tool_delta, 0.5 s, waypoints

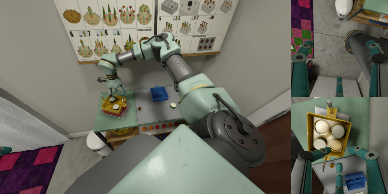R -193 490 473, -2 100 8, 55 -5 84, 51, tips 0 -33 146, 30 17 146, -29 16 146. L -439 298 5, 0 100 0, 64 0 77, 142, tips 0 82 147, 71 -41 147, -71 -41 147. Base. Head -39 48. Camera 633, 0 75 67, 100 0 0

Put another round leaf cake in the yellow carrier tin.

R383571491502497518501t500501500i500500500m500501500 L499501500500500500500 B500500500
